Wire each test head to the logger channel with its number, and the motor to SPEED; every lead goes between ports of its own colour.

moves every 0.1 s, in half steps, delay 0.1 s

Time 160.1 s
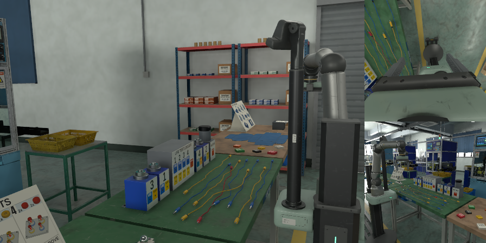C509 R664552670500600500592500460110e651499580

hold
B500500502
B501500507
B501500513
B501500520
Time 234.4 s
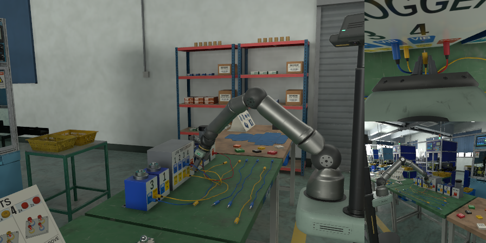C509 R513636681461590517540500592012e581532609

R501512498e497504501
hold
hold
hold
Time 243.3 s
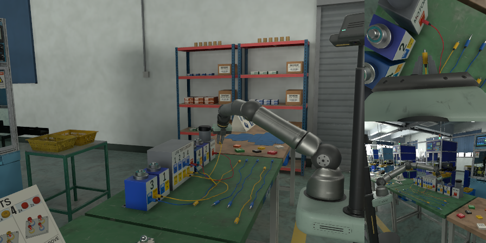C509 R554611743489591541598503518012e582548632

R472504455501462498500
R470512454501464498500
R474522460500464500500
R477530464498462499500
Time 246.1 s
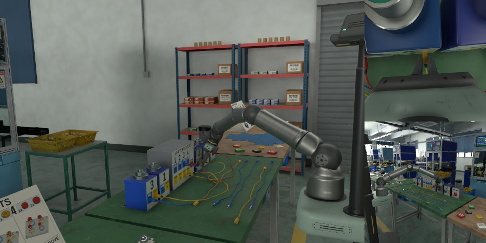C509 R529637729461590516540501592012e585554641

R492498503503500503500
R500498500502500501500
R503498499500500500500
hold
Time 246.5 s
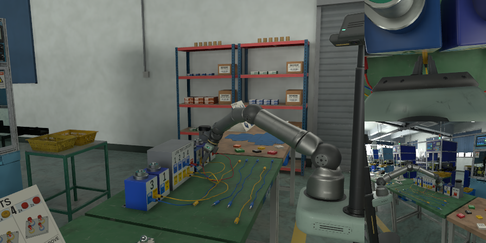C509 R529637729461591517540500592012e585554640

hold
R503498499500500500512
hold
hold
R501500498
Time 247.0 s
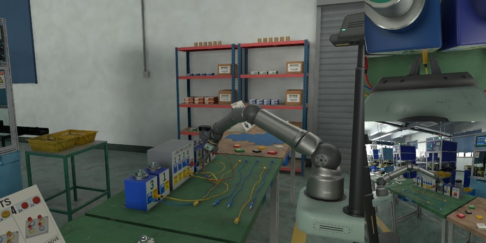C509 R529637729461591517540500592024e586554640

hold
hold
hold
R511476500500506500500
R523452502500514500500
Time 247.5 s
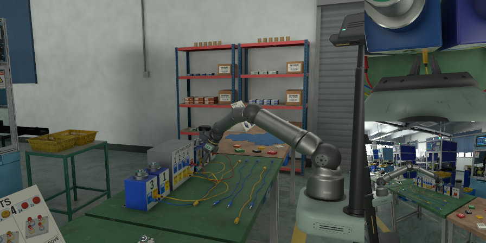C509 R529637728461591517540500592024e586553640

R532448507500524500500
R536460518500534500500
R543472527500538500500e495488482
R550480531500538500500
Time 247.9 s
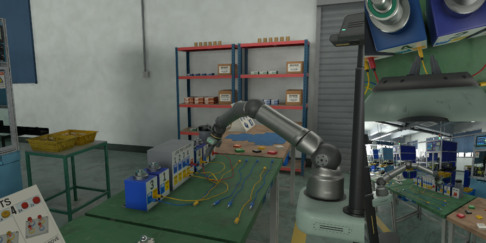C509 R535627730464590524555500583024e587546636

R552490532501538498500
R553492532501538498500
R552496530500538500500
R553498532500538500500
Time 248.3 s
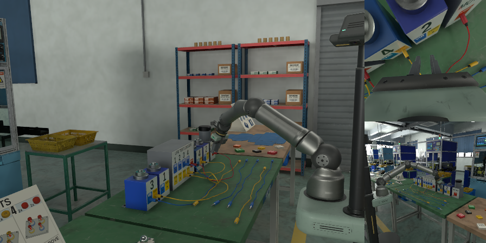C509 R547624737473591533577500564024e586545634

R553498532500538500500
R553500532500538500500
R554502531500536500500
R554502531500536500500
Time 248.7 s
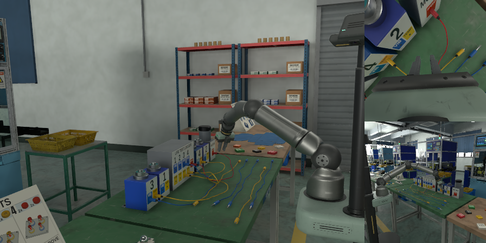C509 R559623744484591539592500538024e585548635

R554502531500538500500
R552504530500538500500
R552508530501538498500e495534517
R555512529501538498500e494540519
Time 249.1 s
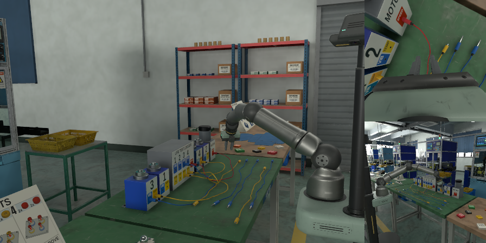C509 R571624751495591542599501511024e585552639

R551518527500538500500
R550524526500538500500
R539536520500538500500
R531546514500536500500
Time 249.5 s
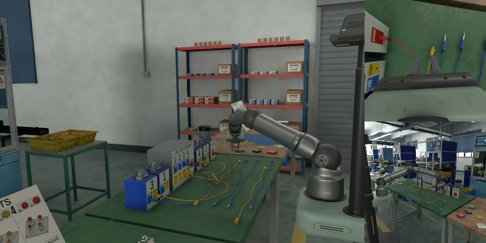C509 R582628757508591542598500481024e585561644

R522552510500530500500
R515550506500524500500
R508530501500514500500
hold
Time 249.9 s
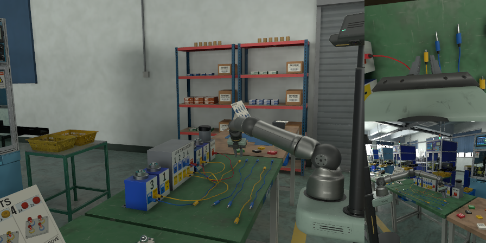C509 R587639760518591538591500458024e585571648

hold
hold
hold
R500500500
R500510500
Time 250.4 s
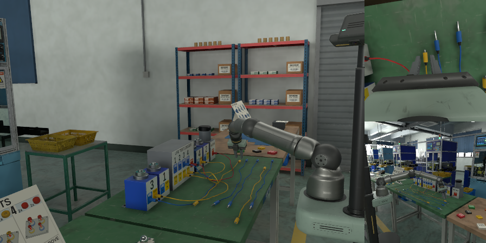C509 R588640760518591538590500457024e585572648

R500524500500502500500
R500532500
R500530500
R500520500
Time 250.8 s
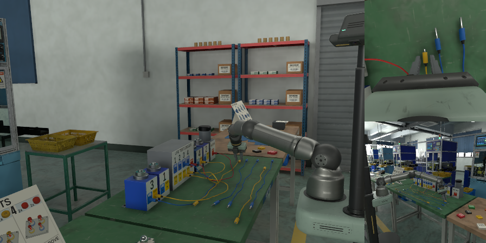C509 R588645760519591538590500456024e585574649

R500510500
hold
hold
R500500500500500500476
hold
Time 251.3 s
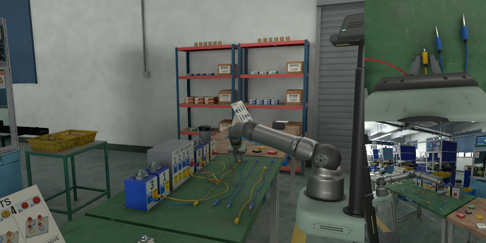C509 R588647760519591538590500456024e585576649

hold
hold
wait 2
R502480505501494498500
R507464514503488499500
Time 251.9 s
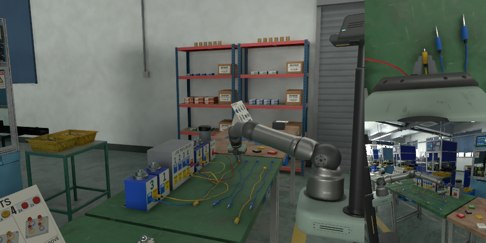C509 R588647760519591538590500456012e585576649

R513468525505480498500
R517482536508472497500e517490512
R518490539508470497500
R520490539509468500500
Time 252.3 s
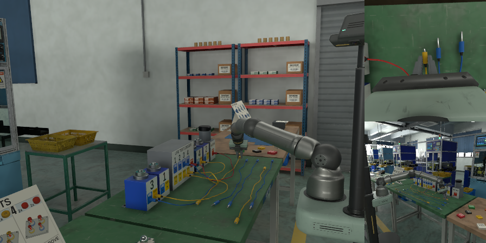C509 R590641765514589543595500470012e588572650

R519490541509468500500
R517490540509468500500
R516492538509468500500
R515486535509470500500
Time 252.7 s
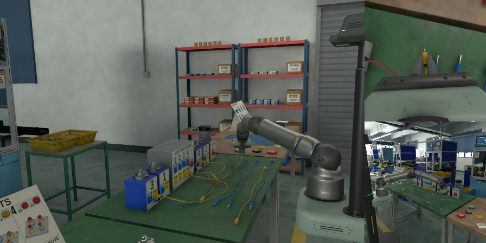C509 R594639774503586551600500494012e595569655

R497470521504478500500
R477454503499482497500
R464446486499478493500
R463452479499470488500
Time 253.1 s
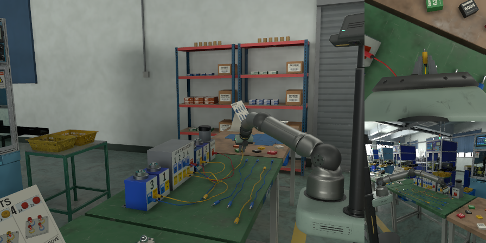C509 R593632778494584554599499512012e601566658

R456464470497466488500
R450478465499466488500
R445486461501466487500e474472471
R445492461499466487500e474480471
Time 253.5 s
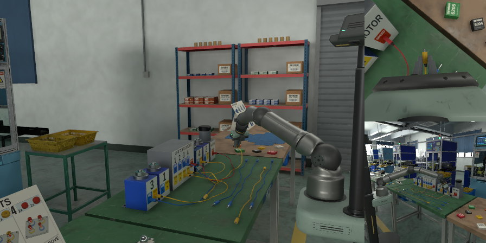C509 R584624772489585551593491536012e599558653

R443498460501466487500
R445500461500466489500
R443502460503466488500
R445508461505466489500
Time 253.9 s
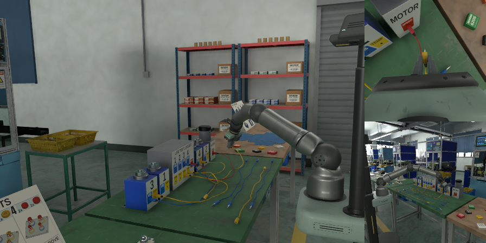C509 R572623763484586548579482559012e594553647

R445516461505466489500
R450522465505466489500
R456536472505466489500
R464548478506468492500
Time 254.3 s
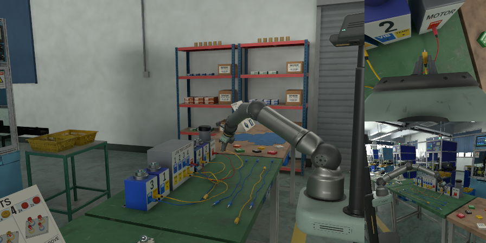C509 R560626755479586547558473576012e591550642

R465550491505472493500
R466540498505478493500
R478524501503488497500
R493506501
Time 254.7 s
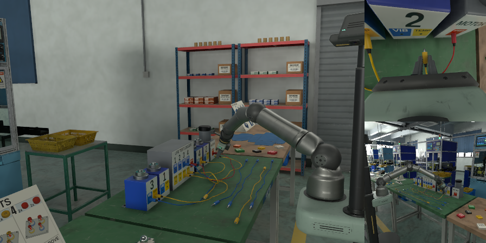C509 R552636752475586545539467586012e590554644

hold
hold
R487500505
R473500512
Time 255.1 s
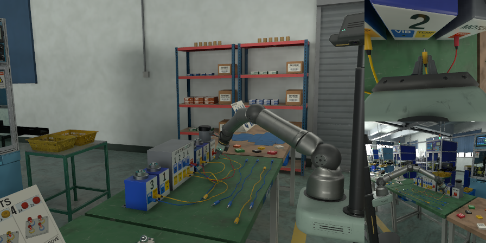C509 R551637752474585545538466586012e590554644

R468500514
R473500512
R479500508
R483500508
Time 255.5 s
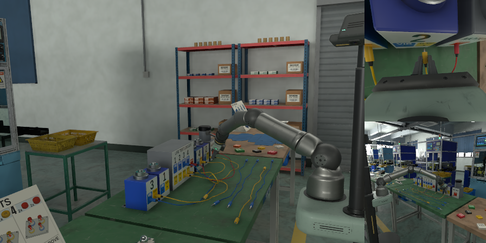C509 R545637754474585545538466586012e588560646

R484500506502500501500
R482498507503498503500
R476498509
R474498510502498505500
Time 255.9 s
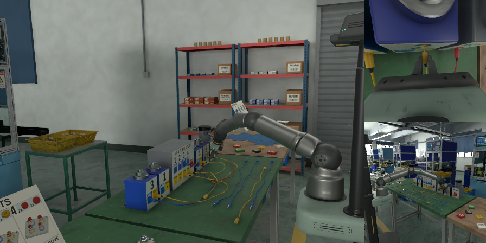C509 R542637756474585545538466586012e588563647

hold
hold
R493498501504500502500e493498497
R503498499502500501500e493494490
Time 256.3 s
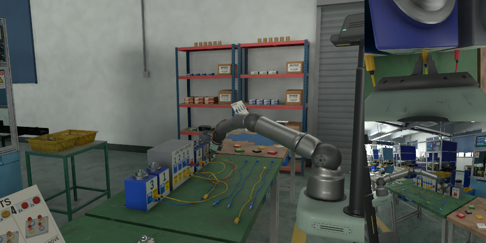C509 R541637756473585545538466586012e588565648

R503498497500500500500e496496494
Re499496497
hold
hold
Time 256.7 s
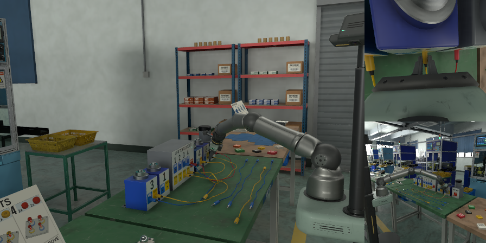C509 R541637756474585546538466586012e586565647

R503498497500500500512
hold
hold
R501500498
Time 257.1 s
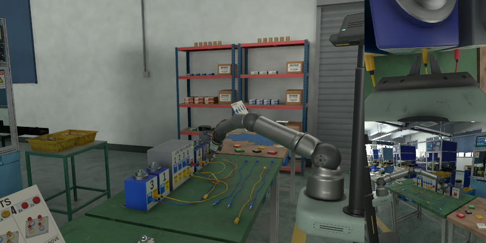C509 R541637756474585546538465586024e586564647

hold
hold
hold
R503470484498494499500
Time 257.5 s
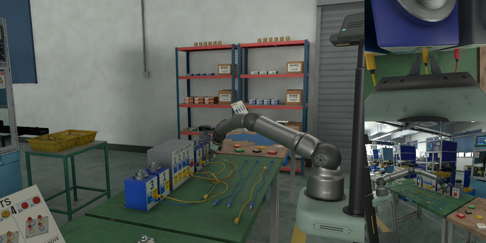C509 R541637756474585546538466586024e586564647

R505442463497488501500
R496436435495478502500
R487452411493470501500
R481468395493466501500
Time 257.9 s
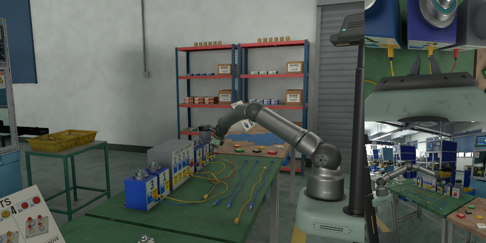C509 R541627745468586540527468591024e588551642

R479484388491464500500
R480496386491464500500e520440459
R481500385491464500500
R482502383491464500500
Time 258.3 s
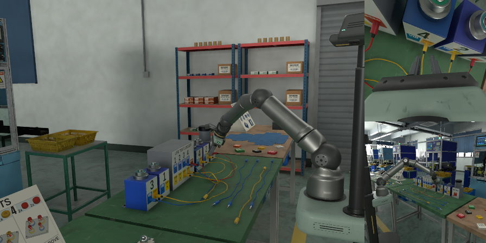C509 R537623721458587525502473596024e594535632

R482502387492466499500
R483500385490466498500
R481500385490464498500
R485502386493464497500e508474466
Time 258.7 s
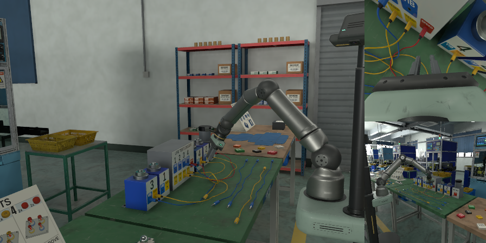C509 R533623695454589508476479595024e598525624

R485502386493466497500e503476464
R484500383491466496500e504480467
R486500387491466496500e505482469
R486500387493464497500
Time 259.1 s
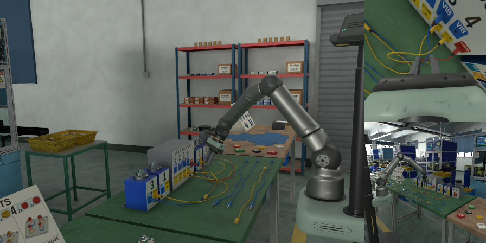C509 R530623669457590491451485586024e600519617

R485500386493464495500
R486500387493466495500
R486502387493466495500
R488506388494466493500
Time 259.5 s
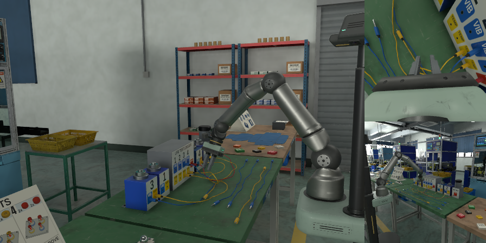C509 R527624644464590476430491571024e601516610

R487516391494466493500
R489536401494464493500
R492554414496466494500e458524490
R495564441496474494500e457530498
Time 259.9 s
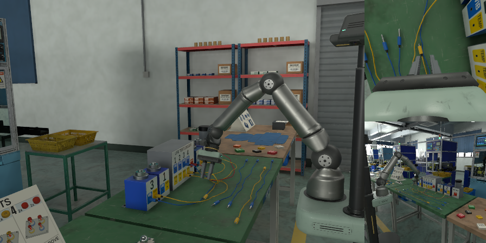C509 R524629621477591465413497549024e597516606

R498562469497482497500e460532511
R500538491498490499500
R502512496
hold
